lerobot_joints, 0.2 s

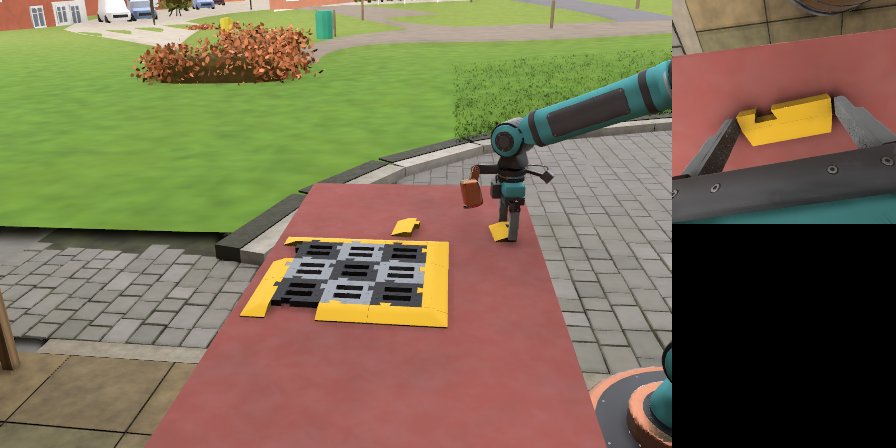R joints 27 -9 124 0 65 -40, 481 -214 822, 0 0 -100, -23 97 0, 107. Base. Camera 468 1278 1407, 27 -89 -37, -96 -28 -4
{"j1.pos": 26.9, "j2.pos": -8.9, "j3.pos": 123.6, "j4.pos": 0.0, "j5.pos": 65.2, "j6.pos": -40.2, "grip.pos": 97, "forward.pos": 0.0, "left.pos": 0.0, "turn_left.pos": 0.0}

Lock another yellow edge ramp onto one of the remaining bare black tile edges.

{"j1.pos": 26.9, "j2.pos": -8.9, "j3.pos": 123.6, "j4.pos": 0.0, "j5.pos": 65.2, "j6.pos": -40.2, "grip.pos": 80, "forward.pos": 0.0, "left.pos": 0.0, "turn_left.pos": 0.0}
